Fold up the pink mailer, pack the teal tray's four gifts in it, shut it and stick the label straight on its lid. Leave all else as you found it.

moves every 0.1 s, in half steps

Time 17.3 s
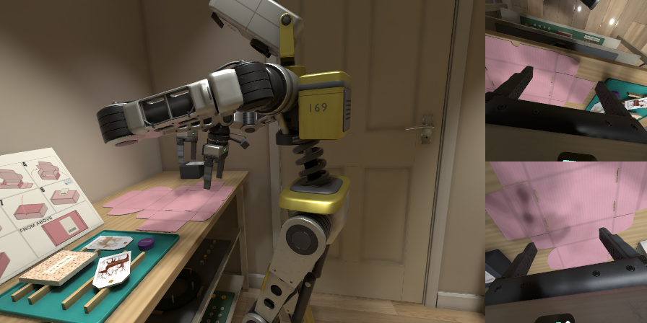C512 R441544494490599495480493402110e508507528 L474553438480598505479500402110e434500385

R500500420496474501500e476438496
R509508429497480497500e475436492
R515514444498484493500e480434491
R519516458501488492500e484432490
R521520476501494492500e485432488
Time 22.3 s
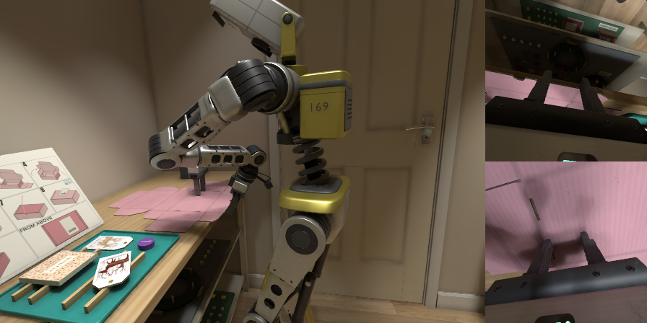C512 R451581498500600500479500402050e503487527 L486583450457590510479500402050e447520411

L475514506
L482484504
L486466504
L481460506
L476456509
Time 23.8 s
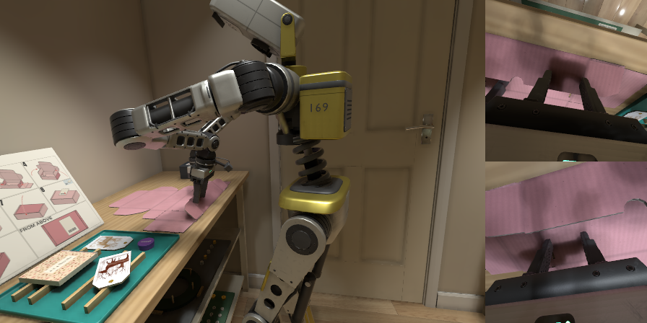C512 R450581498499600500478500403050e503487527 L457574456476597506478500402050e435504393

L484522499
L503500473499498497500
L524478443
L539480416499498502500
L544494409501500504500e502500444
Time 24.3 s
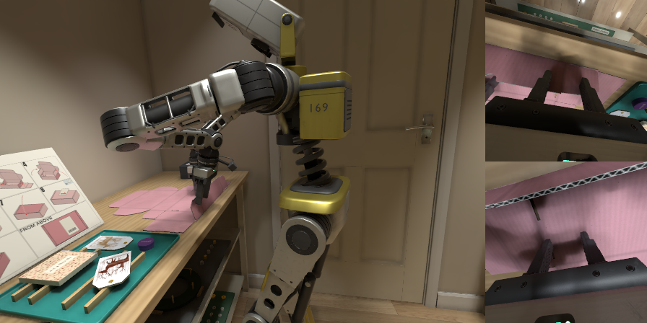C512 R450581498500600500478500403050e503487527 L463571443475597506479500402050e434503385

L532512399501500511500e507508435
L511518400502498518500e512510428
L480506442502498511500
L450488491
L443482525
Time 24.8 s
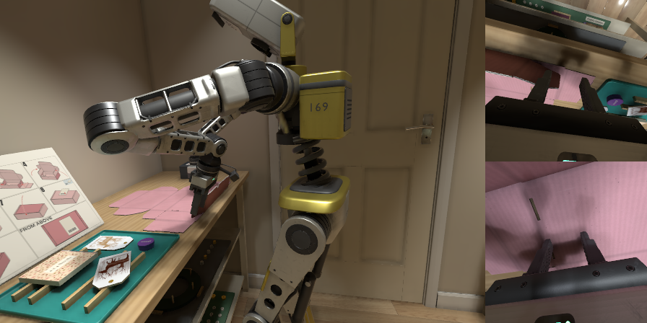C512 R450581498500600500478500403050e503487527 L460571428467594507479500402050e436502368

L452484541
L467486554
L481490561e489492557
L501498564
L517502561
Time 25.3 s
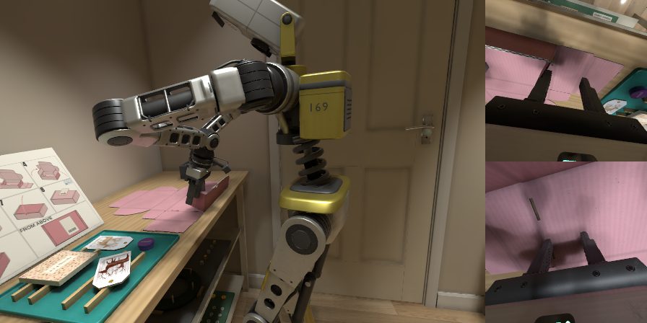C512 R450581498500600500478500403050e503487527 L455568443467594507479500402050e434499379

L527506550
L532510536
L524510521
L506504506
L479498482
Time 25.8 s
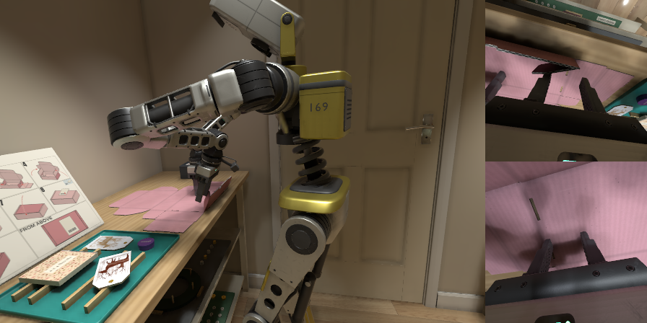C512 R450581498500600500478500403050e503487527 L460569449467594507479500402050e435503391

L459494460e493474440
L463496441e496472425
L471500435501502498500
L454508455500502487500
L431514480500500477500
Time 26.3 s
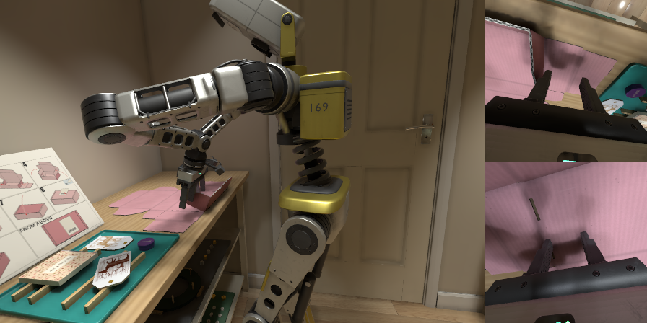C512 R450581498500600500478500403050e503487527 L451569436471595508478501402050e435497370

L418516497501500473500
L417514508503500473500
L418512516501500477500
L420512523499502478500e492494523
L421512528498502480500e490498537
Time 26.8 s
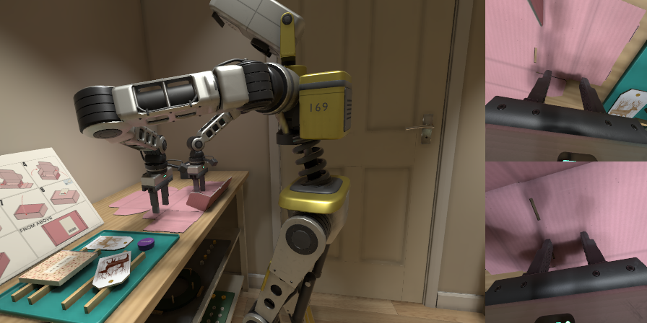C512 R450581498500600500478500403050e503487527 L426573439496600509479508402050e435494365

L425510527500502483500e491504539
L454508516499502489500
hold
hold
hold
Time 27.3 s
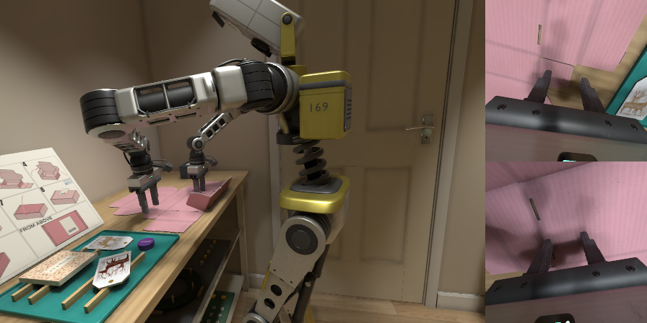C512 R450581498500600500478500403050e503487527 L419574441502600508479509403050e434495371

L497502501
hold
L495504502
hold
L497504503
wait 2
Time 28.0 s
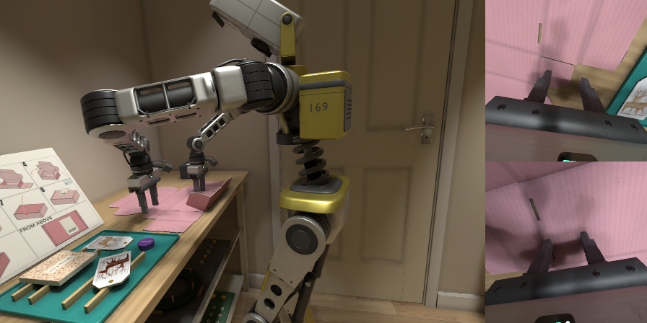C512 R450581498500600500478500403050e503487527 L418574442502600508479509403050e434495372

hold
L494520504
L491538508500502500500
L493542508
L497534508
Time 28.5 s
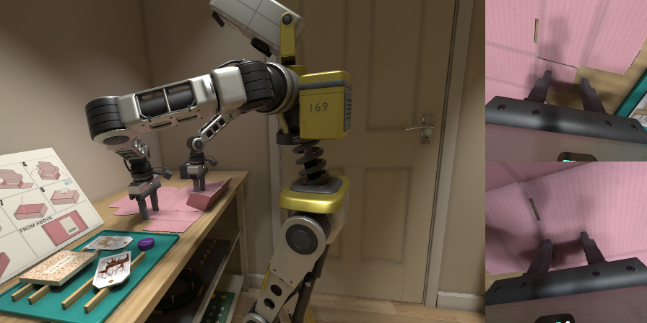C512 R450581498500600500478500403050e503487527 L417580443502600508478509403050e434498374

L501518511
L500506517
L502504524
L504504525
R504528499 L503502516503502497500
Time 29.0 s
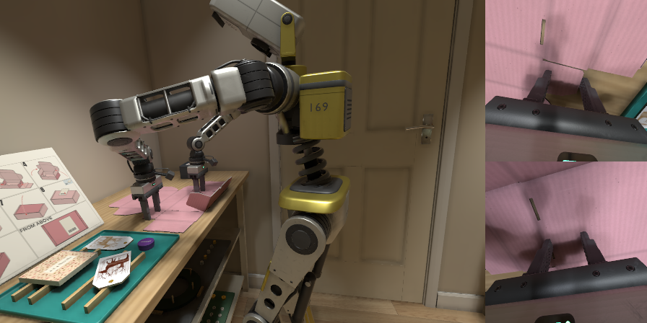C512 R450581498500600500478500403050e503487527 L418582445502600507478507403051e434499378

L502500513508502496500
L502494513
L502486513509500499500
L503476516
L504466520
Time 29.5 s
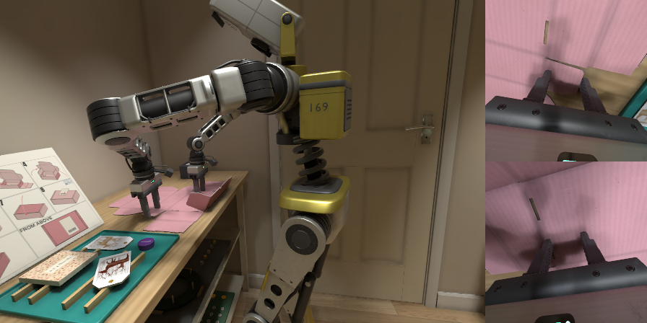C512 R450581498500600500478500403050e503487527 L418578446502599510478511403051e434498376

L505458527
L508454539e494478517
L510456552507502498500e493478525
L512462563510502497500
L516478571512500496500
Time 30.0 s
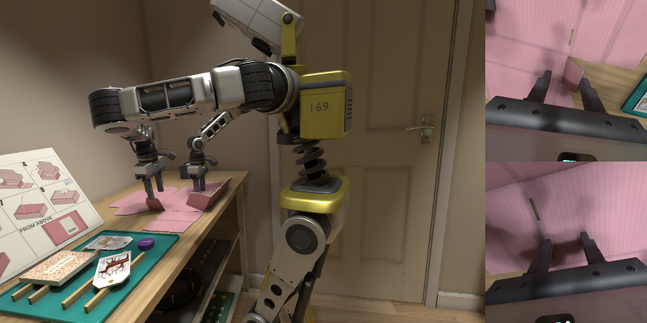C512 R450581498499600500477500403050e503487527 L420565456503599513478513403051e433493380

L516494575514500496500
L515516573514500496500
L513536566512500496500
L509556548510500495500
L505568529510500497500
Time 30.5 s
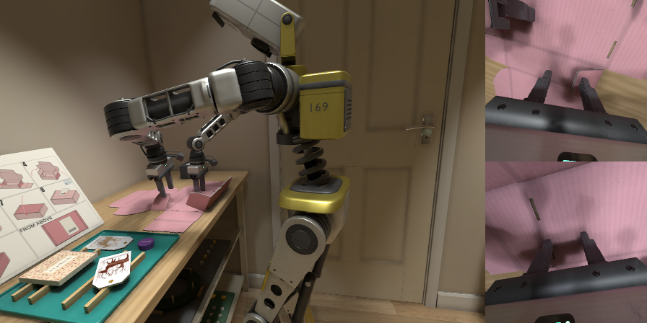C512 R450581498500600500477500403050e503487527 L424571473506597523479524405050e433498391

L501556515e507526511
L498544499e503514503
L496502488498500499500
L493456478496500501500
L490432461490500503500
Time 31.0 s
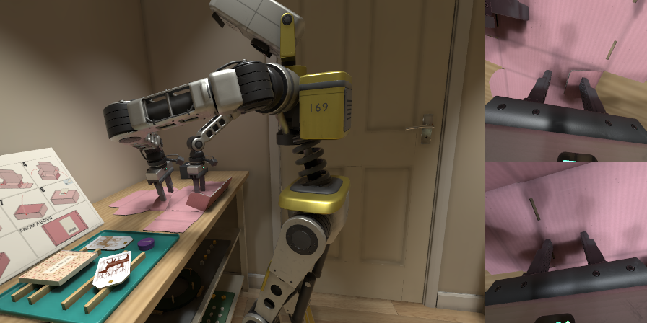C512 R450581498500600500477500403050e503487527 L423571470505597523479523405050e433499390

L493430440486500504500
L501438429485500501500
L508452420485500501500
L511478413e507476424
L513502407e514486416
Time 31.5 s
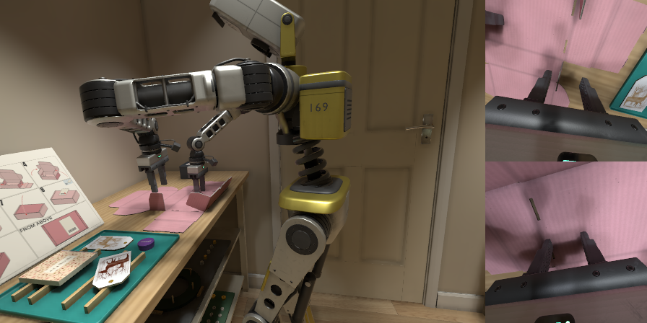C512 R450581498500600500477500403050e503487527 L425558450503599512478513403050e433489374

L525514409
L537518416
L543528424498500499500
L539538429496500499500
L519552432494500500500
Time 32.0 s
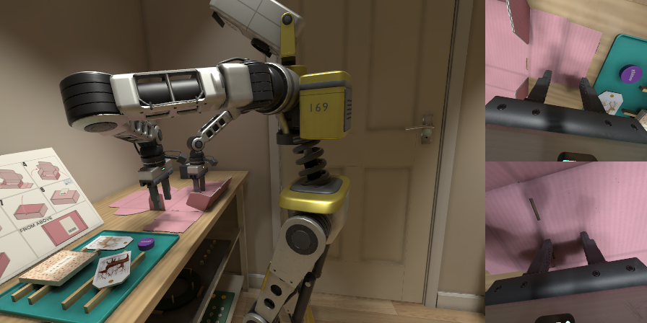C512 R450581498499600500477500403050e503487527 L436566425503599511478511403050e440490352

L500562439494500500500
L493544464
L496516488
hold
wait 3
L497502503
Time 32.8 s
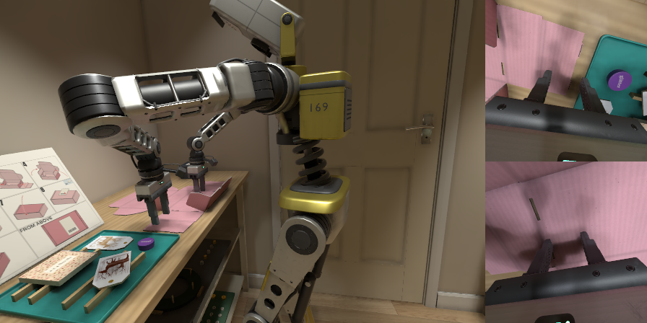C512 R450581498500600500477500403050e503487527 L435573418503600509478509403050e444492347

hold
L497502503
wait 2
L499522504
L499542504
L499546504e492510518
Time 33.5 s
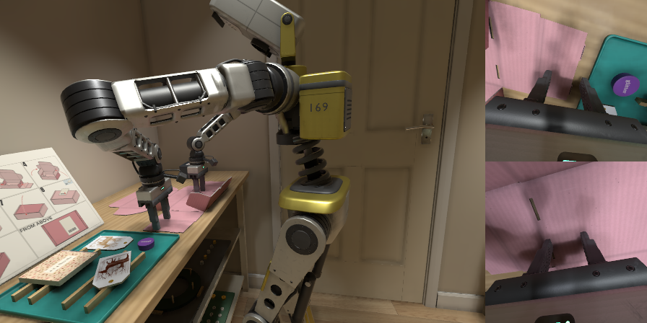C512 R450581498500600500477500403050e503487527 L435577419503600509478509403050e443494349

L500536506
L501520511
L501508515
L504504525
L505502529
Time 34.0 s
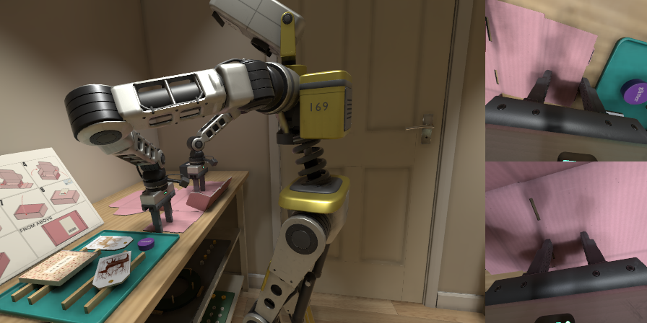C512 R450581498499600500478500403050e503487527 L436582422502600507478508403051e441495353

L502498518504502499500
L502492518511502498500
L502482518
L502472520
L502466524
